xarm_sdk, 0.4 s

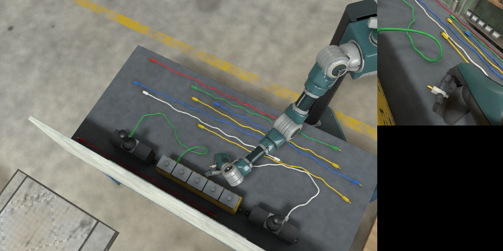R 208 -676 -3, -2 -27 -96, -99 16 -3, 1, tips 17 35 106, 19 57 107, 7 44 66, -9 40 58, -21 40 53. Base. Camera 704 -775 1760, -39 1 -92, 23 97 -9
arm.set_servo_cartesian([208.0, -676.5, -2.6, -178.3, -15.6, -99.8])
arm.set_gripper_position(5)
arm.move_thumb(17.5, 34.9, 105.9)
arm.move_index(18.9, 56.7, 107.4)
arm.move_middle(6.8, 44.1, 65.8)
arm.move_ring(-9.5, 39.7, 58.5)
arm.move_little(-21.1, 39.8, 53.1)
base.move(0.0, 0.0, 0.0)

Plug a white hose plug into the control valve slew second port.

arm.set_servo_cartesian([211.4, -671.8, 29.5, -177.4, -15.5, -93.3])
arm.set_gripper_position(0)
arm.move_thumb(20.5, 56.6, 90.6)
arm.move_index(23.5, 35.7, 92.1)
arm.move_middle(6.8, 45.2, 62.3)
arm.move_ring(-10.5, 41.4, 56.7)
arm.move_little(-21.1, 41.0, 51.6)
base.move(-0.1, 0.0, 0.0)
